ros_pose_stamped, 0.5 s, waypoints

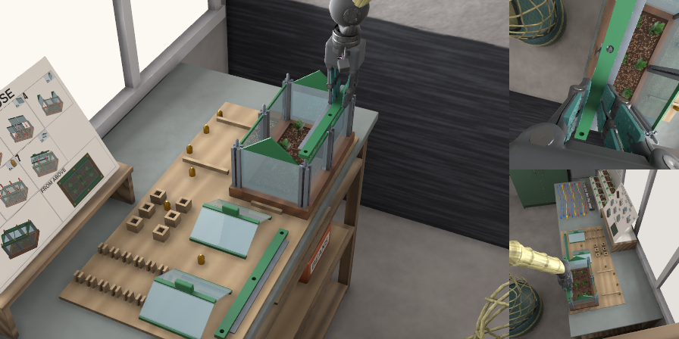R 463 -515 211, 1 0 -100, 89 -45 0, 21. Camera 701 896 1188, -2 -76 -65, -100 3 -1
pose: {position: {x: 0.4630, y: -0.5148, z: 0.2111}, orientation: {x: -0.852, y: -0.524, z: -0.004, w: 0.000}}
gripper: {position: 0.0214}

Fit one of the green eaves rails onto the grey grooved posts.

pose: {position: {x: 0.4628, y: -0.5162, z: 0.1996}, orientation: {x: -0.849, y: -0.528, z: -0.005, w: 0.007}}
gripper: {position: 0.0000}
